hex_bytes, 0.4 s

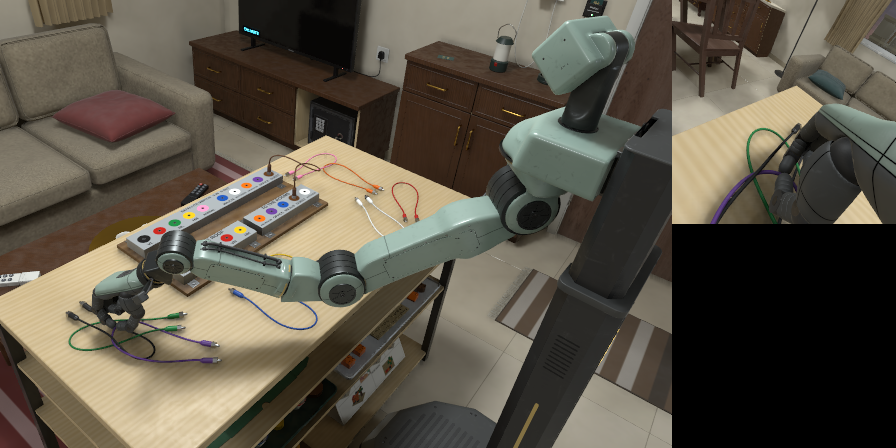R -402 906 822, -11 98 -15, -94 -5 33, 0, tips 22 43 128, 25 61 131, 8 53 80, -13 50 71. Base. Camera 931, 5 58 81, 100 -9 0

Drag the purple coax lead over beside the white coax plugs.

7FD7C674D800800800FED800800800800800800800800800800800800800800800
